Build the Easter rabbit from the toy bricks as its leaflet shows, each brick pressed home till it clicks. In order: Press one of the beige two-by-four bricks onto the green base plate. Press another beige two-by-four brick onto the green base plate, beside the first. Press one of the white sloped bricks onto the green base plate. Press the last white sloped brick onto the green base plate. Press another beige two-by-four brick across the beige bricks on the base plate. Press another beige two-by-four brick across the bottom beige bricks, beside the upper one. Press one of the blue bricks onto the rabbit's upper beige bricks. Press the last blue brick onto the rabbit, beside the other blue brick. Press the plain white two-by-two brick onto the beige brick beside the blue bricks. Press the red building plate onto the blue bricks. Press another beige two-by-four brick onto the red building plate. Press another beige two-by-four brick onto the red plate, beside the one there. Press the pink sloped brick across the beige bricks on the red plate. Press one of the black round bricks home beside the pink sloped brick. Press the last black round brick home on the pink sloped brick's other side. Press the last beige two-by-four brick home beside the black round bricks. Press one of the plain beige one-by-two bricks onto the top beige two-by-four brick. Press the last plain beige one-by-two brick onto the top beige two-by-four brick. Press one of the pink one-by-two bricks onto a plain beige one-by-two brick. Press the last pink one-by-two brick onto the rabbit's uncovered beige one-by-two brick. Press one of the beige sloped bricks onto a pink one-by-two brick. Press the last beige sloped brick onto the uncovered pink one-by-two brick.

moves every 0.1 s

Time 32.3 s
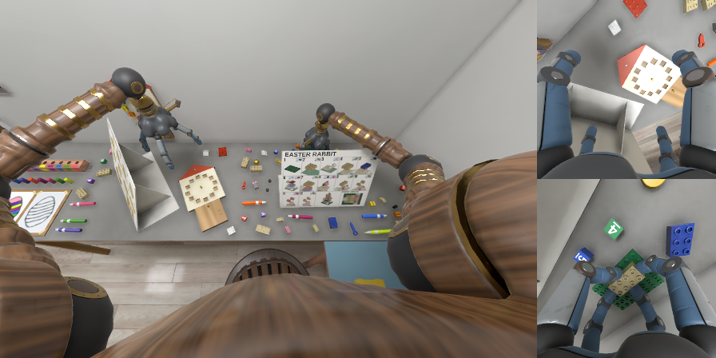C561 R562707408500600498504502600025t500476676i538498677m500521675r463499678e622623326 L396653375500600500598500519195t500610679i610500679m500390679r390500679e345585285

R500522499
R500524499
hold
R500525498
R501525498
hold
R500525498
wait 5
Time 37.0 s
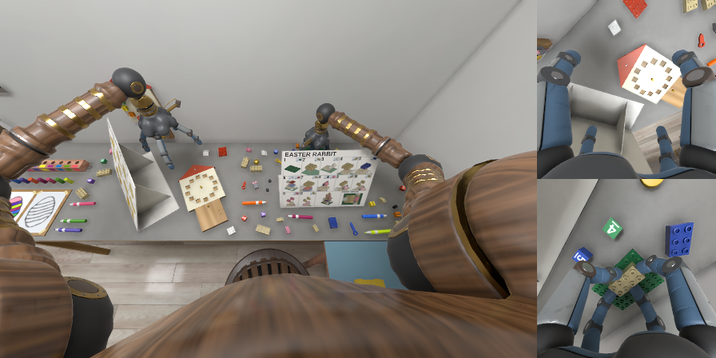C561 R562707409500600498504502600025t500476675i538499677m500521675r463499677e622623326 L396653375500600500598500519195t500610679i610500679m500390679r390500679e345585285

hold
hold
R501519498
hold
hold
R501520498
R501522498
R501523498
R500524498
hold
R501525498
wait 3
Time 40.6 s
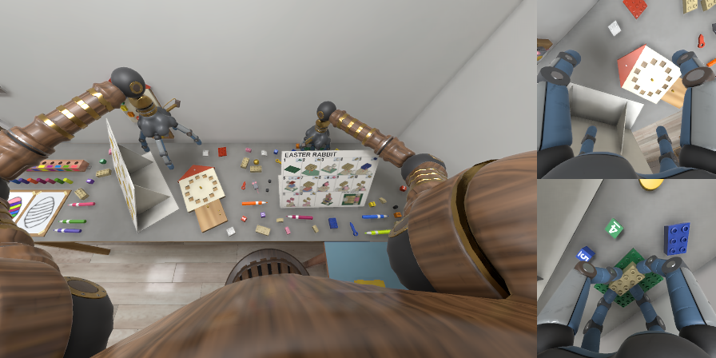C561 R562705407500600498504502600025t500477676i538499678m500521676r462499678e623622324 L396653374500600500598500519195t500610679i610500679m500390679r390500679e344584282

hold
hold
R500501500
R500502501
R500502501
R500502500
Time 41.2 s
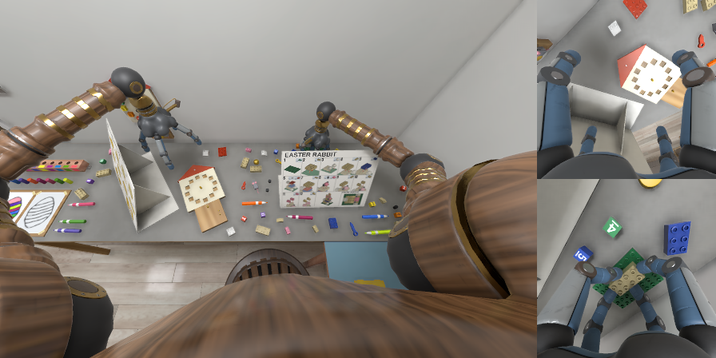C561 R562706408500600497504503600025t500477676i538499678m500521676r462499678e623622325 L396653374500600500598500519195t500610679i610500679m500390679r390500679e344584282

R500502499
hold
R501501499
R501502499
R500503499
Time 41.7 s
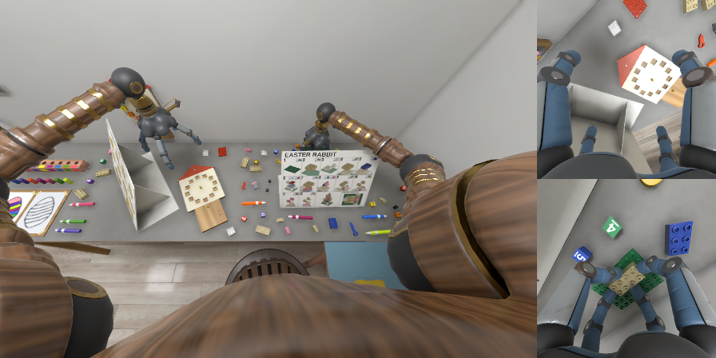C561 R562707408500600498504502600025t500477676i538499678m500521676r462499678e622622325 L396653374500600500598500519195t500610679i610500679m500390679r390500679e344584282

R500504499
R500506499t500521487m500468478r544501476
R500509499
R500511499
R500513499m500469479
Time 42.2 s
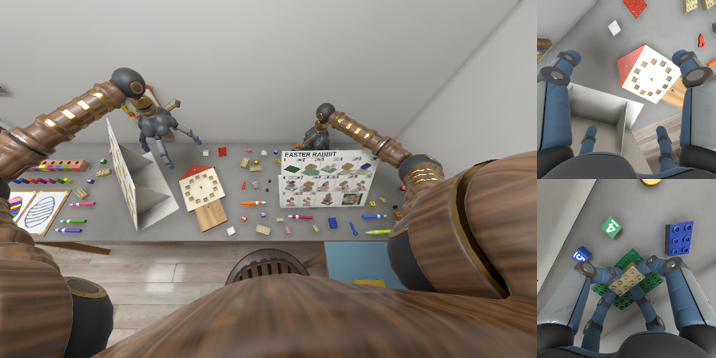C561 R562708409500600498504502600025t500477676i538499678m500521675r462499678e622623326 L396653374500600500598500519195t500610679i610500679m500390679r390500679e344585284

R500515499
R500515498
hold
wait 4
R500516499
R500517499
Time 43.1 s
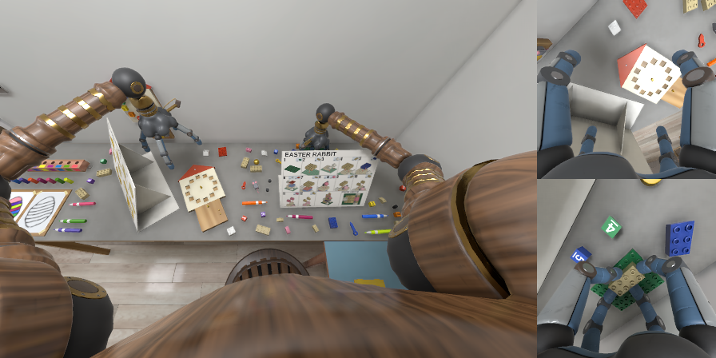C561 R562708409500600498504502600025t500476676i538499677m500521675r462498678e622623326 L396653375500600500598500519195t500610679i610500679m500390679r390500679e345585284

R500518498
R500519498
hold
R500520498
R501520498
hold
R500520498
R499520498
hold
R500520498
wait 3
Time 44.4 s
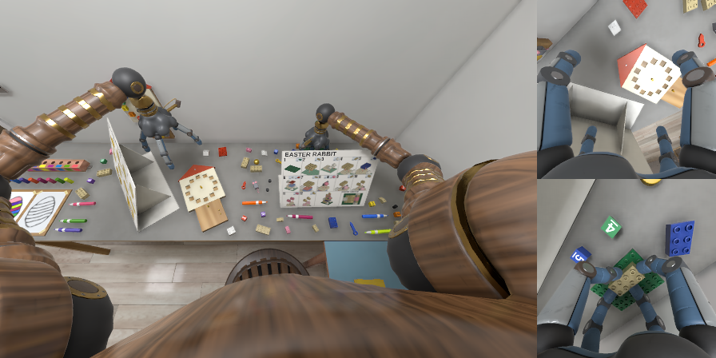C561 R563708409500600498504502600025t500476676i538499677m500521675r462498678e622623327 L396653375500600500598500519195t500610679i610500679m500390679r390500679e345585285

R500513498e497502501
R500507498e499499501
R500503498
R500500498t500516490i467501485m500476485r534501484
Rt500506497i488500496m500491496r513500496
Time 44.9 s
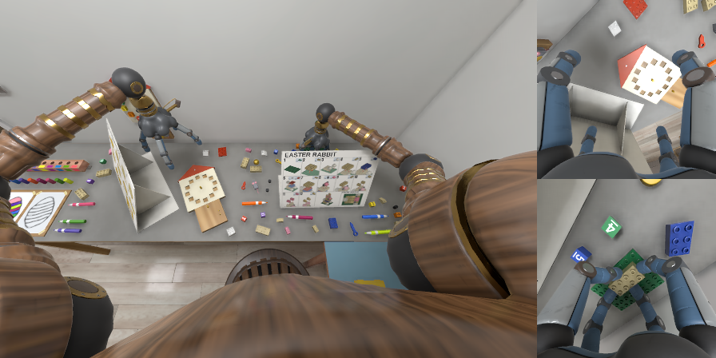C561 R562708408500600497504503600025t500476676i538499678m500521676r462499678e622622325 L396653374500600500598500519195t500610679i610500679m500390679r390500679e344585283

Rt500499500i499500500m500500499r501500500
Rt500499500i501500500m500501500r499500500
Rt500499499m500501499r499500499
Rt500498499i501500499m500501499r499500499
Rt500492500i505500500m500507500r495500500
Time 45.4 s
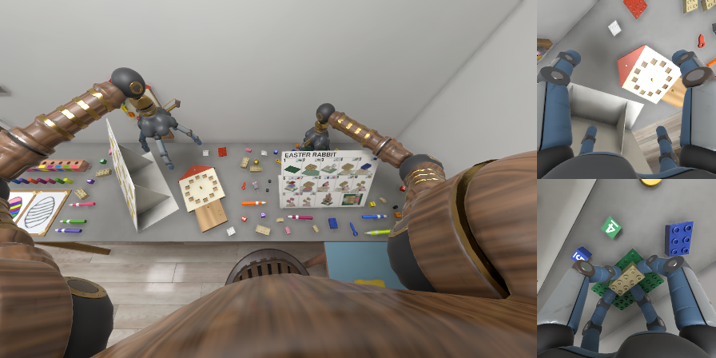C561 R562708408500600498504502600031t500473676i540499678m500524676r460499678e622622325 L396653374500600500598500519195t500610679i610500679m500390679r390500679e344585282

Rt500485502i512500501m500519502r489501501
Rt500486502i514501501r488501501
Ri513501501m500512502r488501501
R501500499t500496501i503501501m500506502r497501501
R501499499i496500500m500505502r502500500
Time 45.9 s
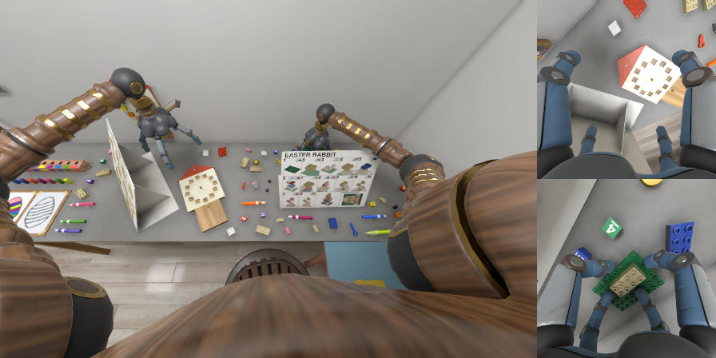C561 R562708407500600498504502600063t500457678i555500679m500540678r448500679e622622324 L396653374500600500598500519195t500610679i610500679m500390679r390500679e344585283

R500498500t500502500i498500500m501501501r502500500
Rt500508500i494500500m500494501r507500500
R500499499t500512500i490500500m500489500r512500500
Rt500511500i488500500m500488500r512500500
Rt500512500i488500500m500487500r512500500
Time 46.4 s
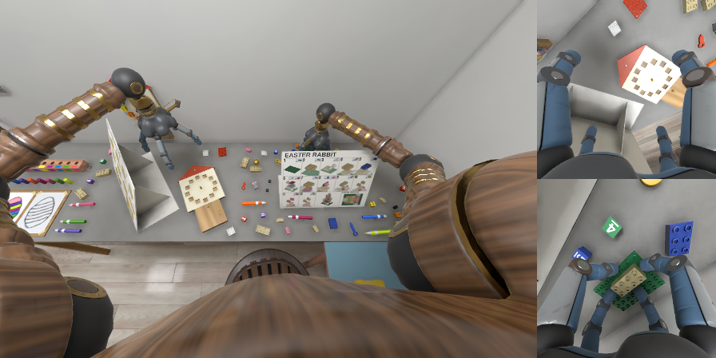C561 R562707407500600498504502600045t500468679i543500679m500533679r459500679e622622324 L396653374500600500598500519195t500610679i610500679m500390679r390500679e344585282

Rt500512500i488500500m500498500r509500500
Rt500504500i498500499m500497499r503501499
Rt500501497i491501495m500490494r510501495
Rt500500497i489500495m500490495r512500494
R500501499t500502497i488500495m500491496r512500495
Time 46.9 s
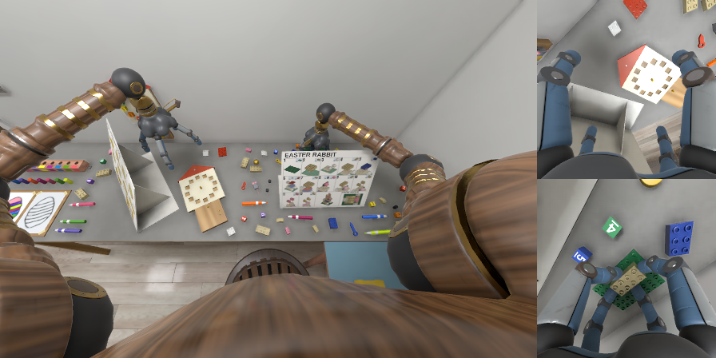C561 R562707407500600498504502600030t500476677i540500679m500526677r462499679e622622325 L396653374500600500598500519195t500610679i610500679m500390679r390500679e344585282

R500501499i487500495r513501495
R500501499t500503499i486501495m500492497r514502495
R500502499t500504498i485501494m500491496r515502494
Ri484501494m500490495r517502493
R500503499t500505498i483501494m500489495r518502493
R500505499t500505497i482501493m500488494r519502492
R500507499t500506497i480501493r520502492
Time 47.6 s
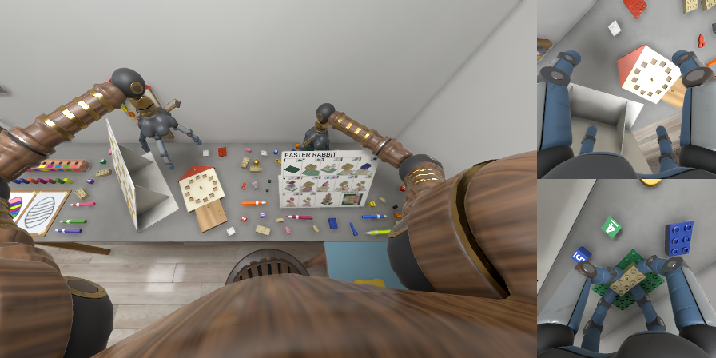C561 R562708408500600498504502600027t500477676i540499678m500523676r462498678e622623325 L396653374500600500598500519195t500610679i610500679m500390679r390500679e344585283

R500510498t500507496i479501492m500487493r521502491
R500513498t500508496i478501491m500485492r522502491
R500515498t500509495m500484491r523502490
R500516498i477501491m500483491r524502490
Rt500510495i476501491m500483491r525502490
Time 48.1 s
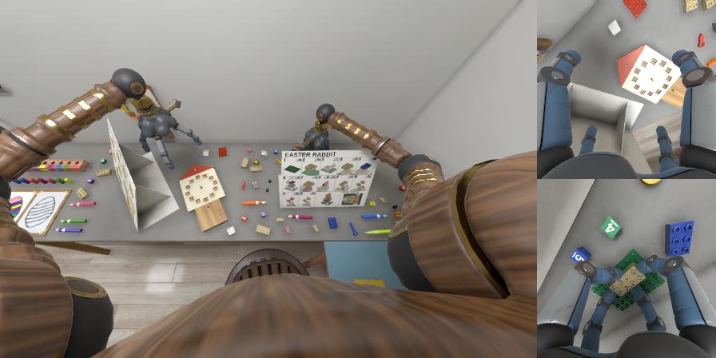C561 R562708409500600498505502600026t500477676i539499677m500523676r462498677e622623326 L396653374500600500598500519195t500610679i610500679m500390679r390500679e345585284

Rt500511494i474501490m500482490r526502489
Ri474502489m500481489r527502489
Rt500512494i473502489m500480489r528502489
Rt500513493i472502488m500479488r529502488
Rt500514493i471502488m500478488r530502487
Rt500514492i470502487m500477487r531502486
Rt500515491i469502486m500476486r532502485
R500514498t500516491i468502485m500475485r533502484
R500507498t500515492i469502486m500476486r532502485
R500501498t500510495i478501492m500483491r523502491
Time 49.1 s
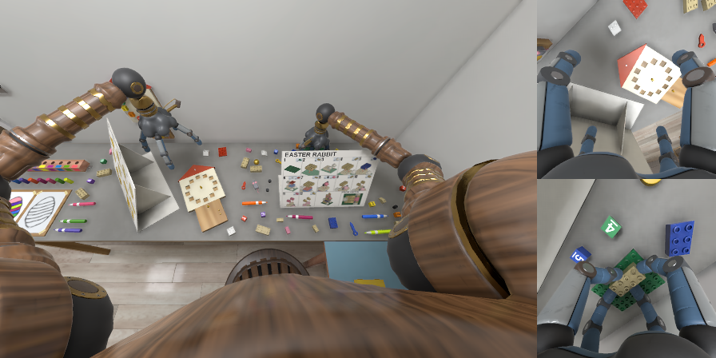C561 R562708408500600497504503600025t500477675i539499677m500522675r462498677e622623326 L396653374500600500598500519195t500610679i610500679m500390679r390500679e345585283

R500500498t500503499i492500498m500494498r508500498
Rt500499500i500500499m500500499r500500499
Ri501500499m500501499r499500499
R500501498t500499499i501500499m500501499r499500499
Rt500498500i501500500m500502500r499500500
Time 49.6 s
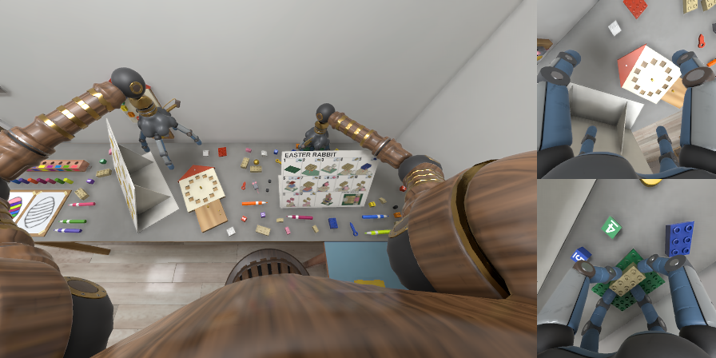C561 R562708408500600498504502600030t500475676i541499677m500525675r460498677e622623324 L396653374500600500598500519195t500610679i610500679m500390679r390500679e344585282

Rt500491501i505500501m500508501r495500501
Rt500482502i513501501m500520502r487501501
Rt500484502i516501502m500518503r484502502
Rt500489502i516502502r485503502
R501499499i505501501m500507502r496501501
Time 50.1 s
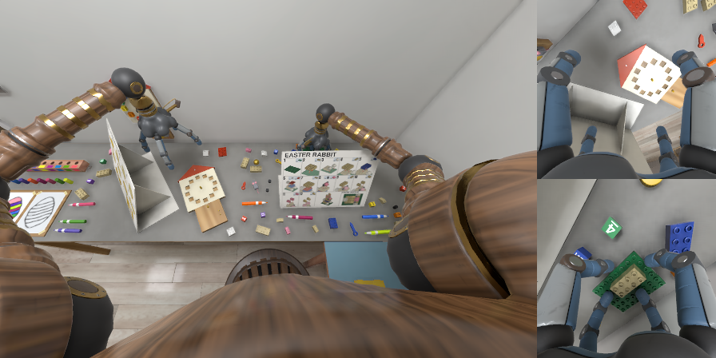C561 R562708407500600498504502600066t500456678i557500679m499541677r447501678e622623324 L396653374500600500598500519195t500610679i610500679m500390679r390500679e344585283

R501495499i497500500m501507502r498500501
R500490499t500499500i493500500m501507502e501494505
R500487499i493500500m500502501r502500500
R500486499t500503500i498500500m500497500r503500500
R500490500t500509500i495500500m500490500r508500500
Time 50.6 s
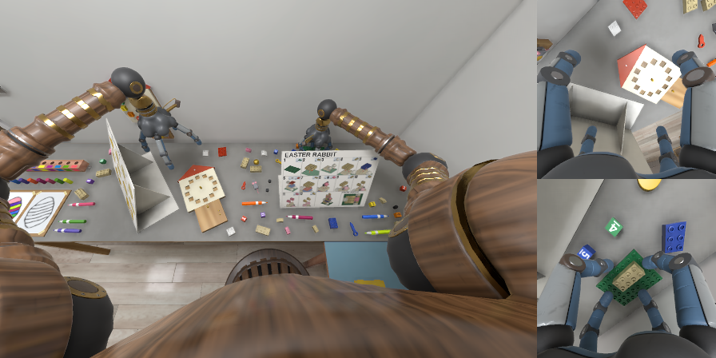C561 R562703407500600498504502600072t500455679i551500679m500547679r447500679e624621325 L396653374500600500598500519195t500610679i610500679m500390679r390500679e344584282

R500496500501500500500t500512500i490500500m500487499r512500500
Rt500512500i488500500m500487500r513500500
R500500499502500500500t500512500i488500500m500487500r513500500
Rt500505500i495500500m500494500r506500500
Rt500505500i495500500m500493500r506500500
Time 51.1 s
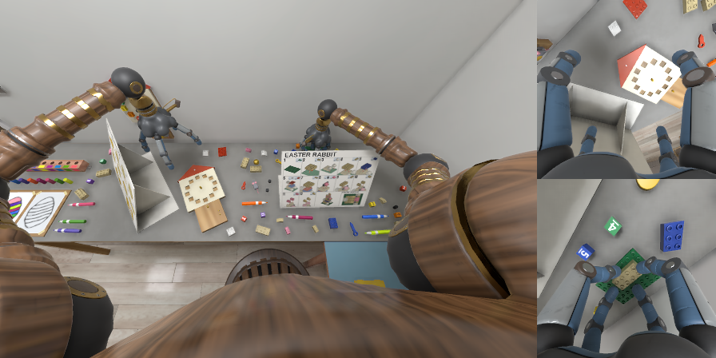C561 R562702408500600500504500600037t500473679i537500679m500529679r464500679e624621324 L396653374500600500598500519195t500610679i610500679m500390679r390500679e344584282

Rt500505500i495500500m500494500r506500500
Ri495500500m500494500r506500500
Rt500505500i495500500m500493499r506500499
Rt500505500i495500500m500493499r506500499
Rt500505500i495500500m500494500r506500500
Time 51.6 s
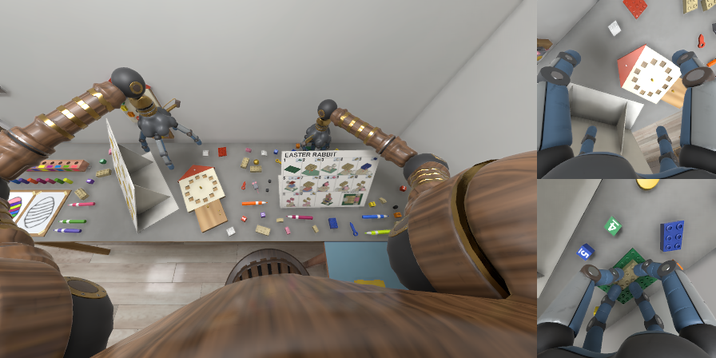C561 R562702408500600500504500600019t500481679i530500679m500519679r472500679e624621324 L396653374500600500598500519195t500610679i610500679m500390679r390500679e344584282

Rt500505500i494500500m500495500r505500500
Rt500505500i494500500m500494500r505500500
Rt500505500i494500500m500494500r505500500
Ri494500500r505500500
Ri494500500r505500500
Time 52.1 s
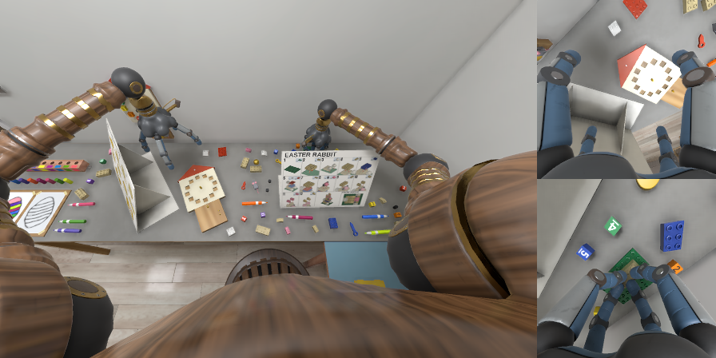C561 R562702408500600500504500600005t500488679i522500679m500512680r480500679e624621324 L396653374500600500598500519195t500610679i610500679m500390679r390500679e344585282

Ri494500500r506500500
Ri494500500r506500500
Ri493500500r506500500
Rt500502499i497500498m500498498r503500498
Rt500501500i496500499m500500499r503500499
hold
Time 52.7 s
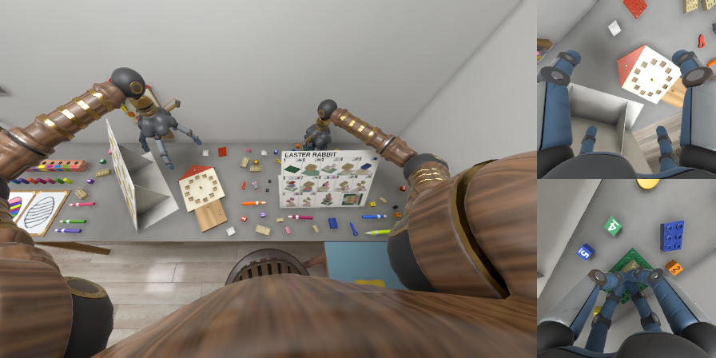C561 R562702408500600500504500600003t500489679i514500679m500511679r486500679e624621324 L396653374500600500598500519195t500610679i610500679m500390679r390500679e344585282

hold
R500501499
R500502499
R500503499
R500505499
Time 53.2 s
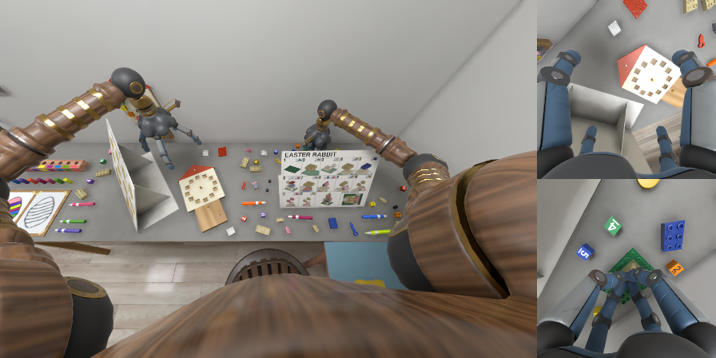C561 R562702408500600500505500600004t500488679i514500680m500512679r487500679e624621324 L396653374500600500598500519195t500610679i610500679m500390679r390500679e344585283

R499508499r502500500
R499511499
R499514499m499501501
R499517498
R498519498m498501502
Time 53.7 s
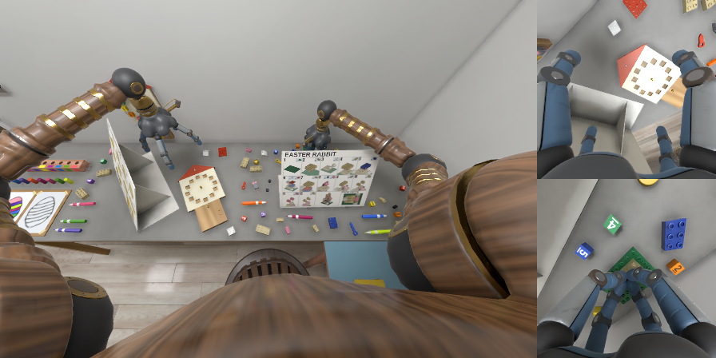C561 R563703409501600501505499600003t500488679i515499680m502511678r489499678e624621325 L396653374500600500598500519195t500610679i610500679m500390679r390500679e345585284

R498521498t500500499i496501498m497502502
R498521497r500502501
Ri495502498r499504502
Rm496504503
Ri494503497m496505503r499505502
Ri493503497
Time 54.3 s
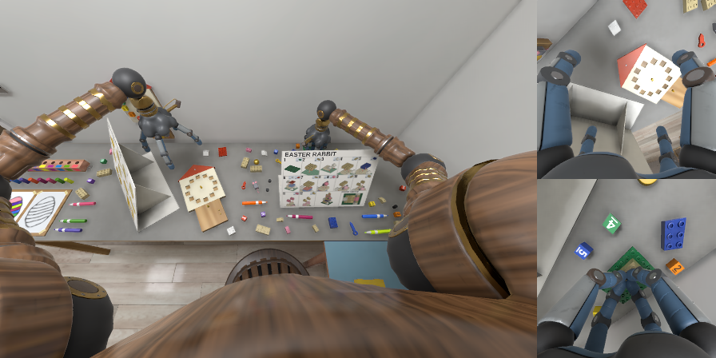C561 R563703410501600501505499600003t500487679i514498680m501509678r489498678e623622326 L396653375500600500598500519195t500610679i610500679m500390679r390500679e345585285

Ri493504497m496506504r498505503
R499521496i497502498m497507504r497505503
Ri498501499r496505504
R499519496t500497500i502501499m497512505r492505504
R499511496t500496500i502501499m497515505r489505505e498502500
R499503497t500497500e500498501
R501500500t500494500i506501500m498520505r482503505
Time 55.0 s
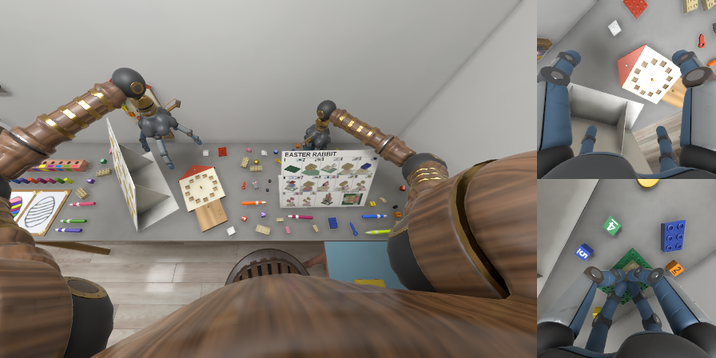C561 R562703409501600500504500600011t500483679i515500679m499514678r488501678e624621325 L396653374500600500598500519195t500610679i610500679m500390679r390500679e345585283

R502499502500499501500t500498500i503500500m498516505r485502505
R502500501t500494500i507500500m499519503r481501503
Rt500490500i511500500m502509499r478500502
Rt500485500i516500500m503507497r473499500
Rt500483500i518500501m502508498r471498499
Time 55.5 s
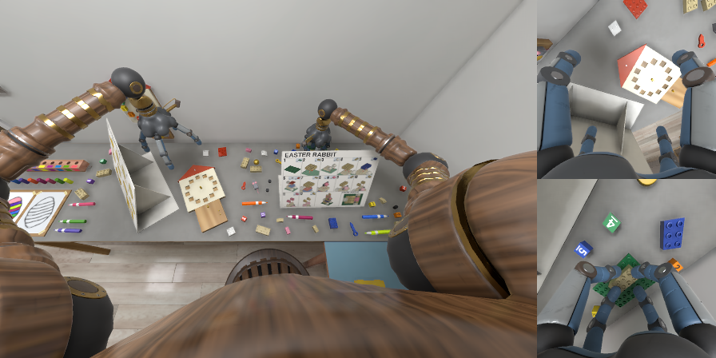C561 R563703409500600500504500600044t500471679i528500678m499534680r463503680e624620325 L396653374500600500598500519195t500610679i610500679m500390679r390500679e344585283

Rt500483500i518500501m501512499r482498498
Rt500489500i513500500r493498499
Rr504499500
R500500499m500502500r507499500
R500505499i501500500
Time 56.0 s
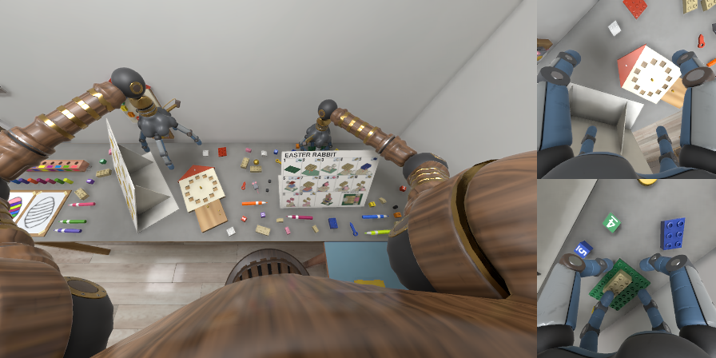C561 R563703409500600500504500600072t500454679i546500679m500546679r451500679e624621324 L396653374500600500598500519195t500610679i610500679m500390679r390500679e344585282

R500511499r504500500
R499512499
R499514498t500503500i497500500m500497500r497500502
R498514498t500509500i492500500m500491500
Rt500512500i488500500m500487500r494500503
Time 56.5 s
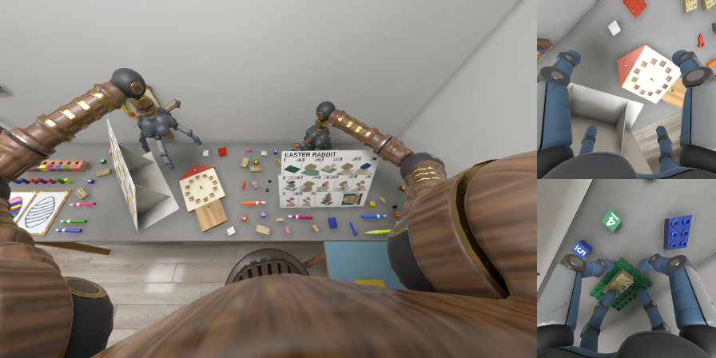C561 R563705410503600501504499600065t500458679i543500679m500543679r455500675e623621326 L396653374500600500598500519195t500610679i610500679m500390679r390500679e345585284

Rt500513500i488500500m500487500r494500504
Rt500513500i488500500m500487500r494500504
Rt500513500i488500500m500487500r493501504
Rt500508500i487500500m500488499
Rt500506499i494500499m500493499
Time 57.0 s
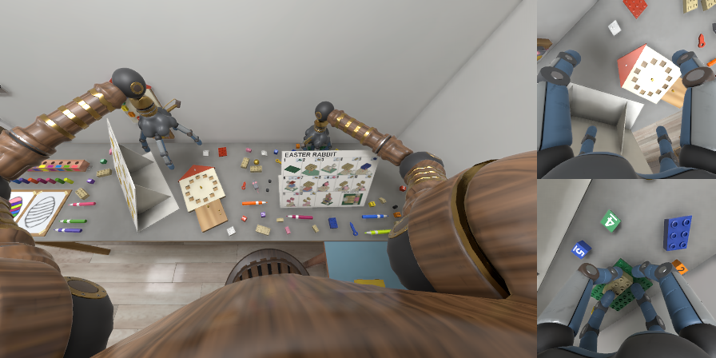C561 R563705410504600500504500600027t500477680i525500680m500523680r454499675e622621327 L396653374500600500598500519195t500610679i610500679m500390679r390500679e345585284

Rt500501499i494500499m500498499r493501504
Rt500512494i486500492m500484491r508501500
Rt500522487i473500482m500469480r523500494
Rt500529481i466500474m500460471r534500487
Rt500526483i479500484m499463473r532500489
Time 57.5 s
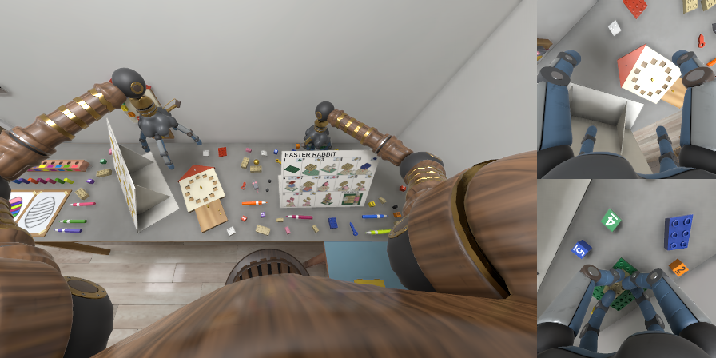C561 R563705410504600500504499600015t500484676i497500663m503518677r458499674e622621327 L396653374500600500598500519195t500610679i610500679m500390679r390500679e344585284

Ri494500496m497466475
Ri503500504m497465474r529501488
Rr529501487
Ri501500501
hold
hold
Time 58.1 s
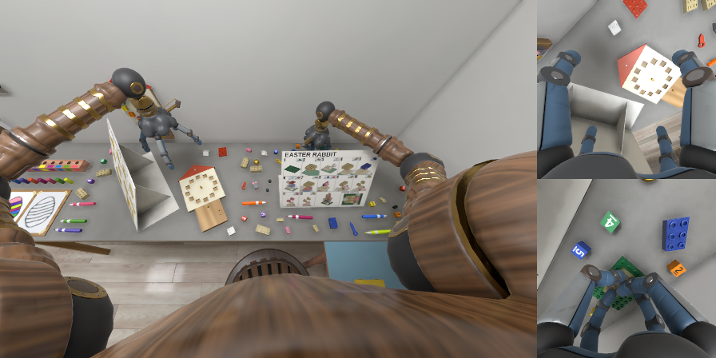C561 R563705410502600501503499600014t500484676i491500659m503518677r459499674e623621326 L396653374500600500598500519195t500610679i610500679m500390679r390500679e345585284

Li502500499r498500499
Li512500495r488500495
Li521500490r479500490
Li525500486r475500486
Li518500489r482500489
Li514500490r486500490
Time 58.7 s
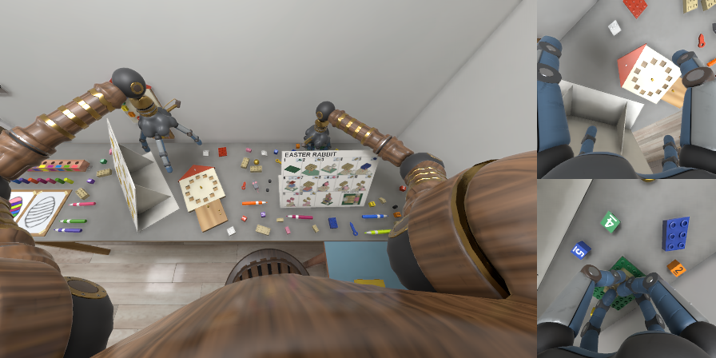C561 R563705410502600501503499600014t500484676i491500659m503518677r459499674e623621326 L396653374500600500598500519195t500610679i635500666m500390679r365500666e345585284

Li510500492r490500492
Li507500494r493500494
hold
hold
hold
Rt500518488i504500503m497469478r526501490
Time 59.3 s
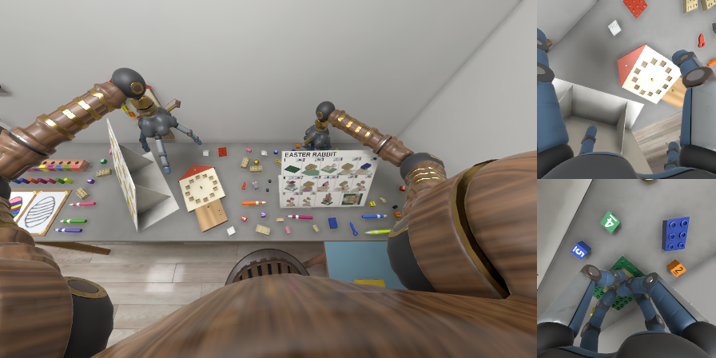C561 R563705410502600501503499600014t500484676i491500659m503518677r459499674e623621326 L396653374500600500598500519195t500610679i646500658m500390679r354500658e345585284

Rt500499496i523500512m497491491r515501496
Rt500483501i546500518m497517500r500501503
Rt500476503i548500515m497527502r495501504
Rt500471505i536500509m497530504r491502506
Rt500484502i517500503m499517502r489502507
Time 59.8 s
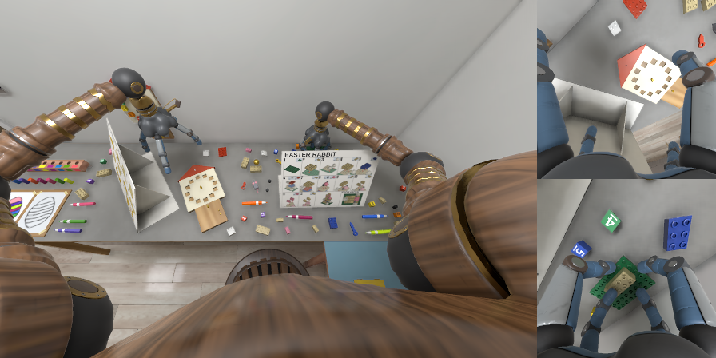C561 R563705410504600500504500600068t500456678i543500678m500544678r461499674e622621327 L396653374500600500598500519195t500610679i646500658m500390679r354500658e345585284

Rt500494501m500505501r488502508
Rr487502508
Rr486502508
Rr484502508
Rr483502508
Rr482503508
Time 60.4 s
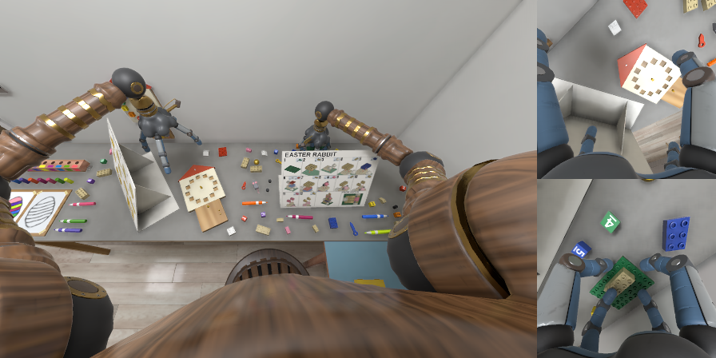C561 R563705410504600500504500600072t500454679i545500679m500546679r460499676e622621327 L396653374500600500598500519195t500610679i646500658m500390679r354500658e345585284

R501509498r481503508 L506502501500501500500t500494500m500506500
R501502498r479503508 L515506503500503500500t500489500m500511500
R502492498r479503507 L521508505500508500500t500488500m500511500
R503481498r482502505e508493499 L524509505500513501500t500491500m500511500
R504470496r492500501e510488500 L523509504500516500500t500494500m500511500e510501516
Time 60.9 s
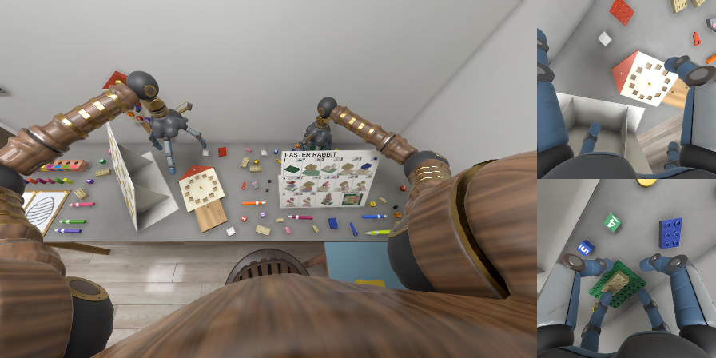C561 R563698409501600500504500600072t500454679i545500679m500546679r440502685e624619325 L404657376500600499600500504170t500595679i646500658m500405679r354500658e347586287

R505459493r509498496e512486499 L521508503501518500500t500495500m500511500e510500515
R506454489r514498495e514484498 L519508502501518500500t500495500m500511500e510502514
R509453485r512498495e516483496 L519509503500517500500t500493500m500511500e511503514
R512453482r506499498e516483494 L519509504500517499500t500493500m500511500e512503514
R513454481r503500499e516483493 L520509504500518499500t500492500m500511500e512503514
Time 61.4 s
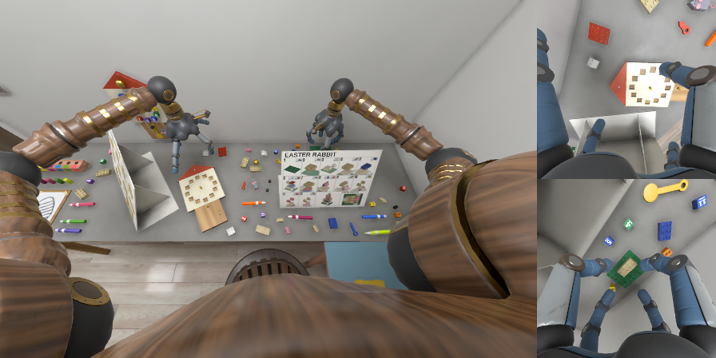C561 R568673402500600501504499600072t500454679i545500679m500546679r453500679e634611322 L415662379500600499595500470143t500585679i646500658m500423679r354500658e352587294

R514455479e516483493 L520510503501517500500t500492500m500512500e512503514
R515454478e520472494 L520510503501517500500t500492500m500512500
R515454478e523461494 L519508504500517500500t500492500m500512500
R515455478e523455493 L518508504500517500500t500492500m500512500
R515457476e521457490 L518509503501518500500t500492500m500512500
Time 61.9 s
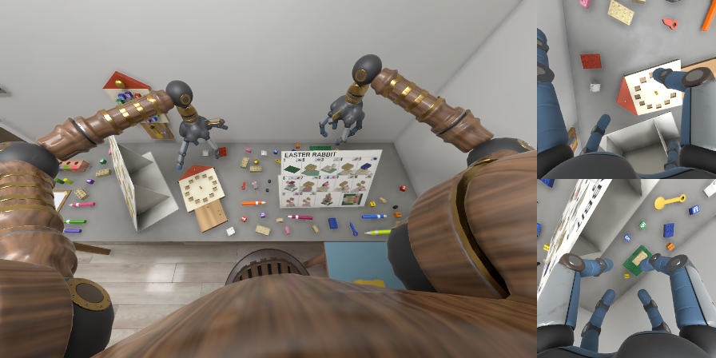C561 R576649390500600501504499600072t500454679i545500679m500546679r454500679e647593315 L426668382500600500580500440112t500572679i646500658m500441679r354500658e358587302

R517457474e519464486 L519509503501518500500t500489500m500513500
R518459472e520458482 L519509504500517500500t500488500m500506500
R520463469e519462478 L519509504500517499500t500488500m500506500
R523469466e518477471 L518509504500517499500t500487500
R524476463e519475464 L518509503501517500500t500498499m500503499
